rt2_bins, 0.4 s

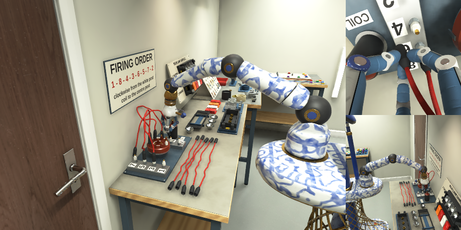R 683 -139 94, 10 0 -99, 74 67 8, 10, tips 0 -13 145, 13 7 146, -11 6 146. Base. Camera 271 894 623, 32 -87 -37, -94 -34 -3

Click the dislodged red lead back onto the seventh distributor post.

0 111 122 175 129 135 115 205 128 128 128 128 128 128 128 128 128 128 128 128
